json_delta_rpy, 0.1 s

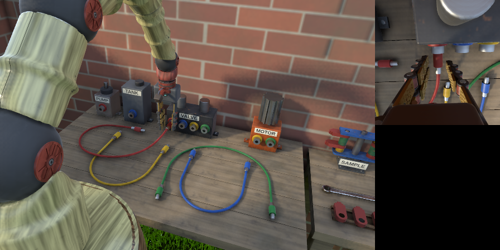R 733 42 65, 5 0 -100, 1 -100 0, 36. Base. Camera -181 -309 693, 81 24 -54, 31 -95 4

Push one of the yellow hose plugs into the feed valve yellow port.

{"arm": {"position": {"x": -6.4, "y": 0.1, "z": 4.7}}}
